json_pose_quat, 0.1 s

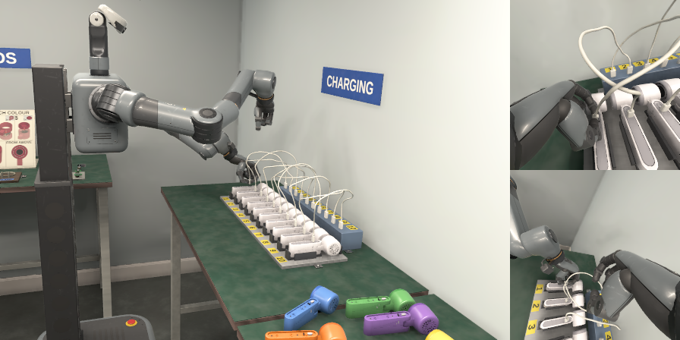R 624 -54 313, -8 2 -100, 53 85 -3, 6, tips 17 30 107, 25 62 109, 6 44 75, -13 40 67. L 633 42 70, 7 -41 -91, -98 -22 2, 0, tips 16 -34 107, 24 -52 109, 6 -44 66, -13 -40 58. Base. Camera -13 -1729 627, 34 91 -25, 94 -34 5
{"right": {"position": [0.624, -0.054, 0.313], "rotation": [0.043, -0.276, -0.960, 0.003], "gripper": 0.006, "thumb": [0.017, 0.030, 0.107], "index": [0.025, 0.062, 0.109], "middle": [0.006, 0.044, 0.075], "ring": [-0.013, 0.040, 0.067]}, "left": {"position": [0.633, 0.042, 0.070], "rotation": [0.139, 0.765, -0.609, 0.159], "gripper": 0.000, "thumb": [0.016, -0.034, 0.107], "index": [0.024, -0.052, 0.109], "middle": [0.006, -0.044, 0.066], "ring": [-0.013, -0.040, 0.058]}, "base": [0.000, 0.000, 0.000]}

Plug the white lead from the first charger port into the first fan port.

{"right": {"thumb": [0.017, 0.030, 0.108], "ring": [-0.013, 0.041, 0.067]}, "left": {"position": [0.633, 0.041, 0.073], "rotation": [0.158, 0.762, -0.605, 0.172], "thumb": [0.017, -0.040, 0.105], "index": [0.023, -0.046, 0.105], "middle": [0.006, -0.045, 0.064], "ring": [-0.013, -0.041, 0.057]}}
